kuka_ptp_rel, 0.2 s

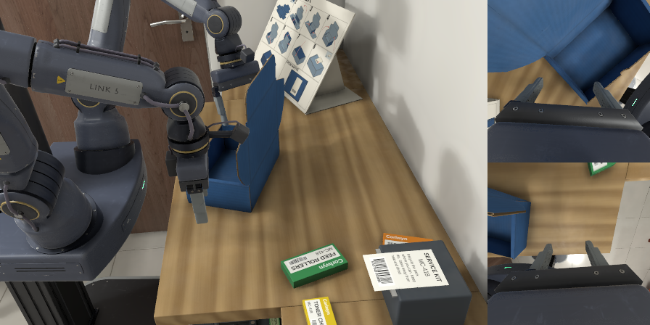R joints 0 10 7 107 -23 67 8, 398 -234 973, 1 1 -100, 13 -99 -1, 66. L joints 3 19 18 105 -16 50 -40, 456 122 960, 17 -26 -95, -88 -47 -2, 100. Torso joints 453. Base. Camera 562 -882 1507, -10 82 -56, 99 6 -8

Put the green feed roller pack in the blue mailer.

R: PTP_REL {A1 1.32, A2 5.97, A3 -1.06, A4 -8.89, A5 0.10, A6 2.18, A7 -3.65}
L: PTP_REL {A1 2.90, A2 2.14, A3 2.78, A4 -3.26, A5 1.17, A6 5.40, A7 -14.51}
L: GRIP(101.5)
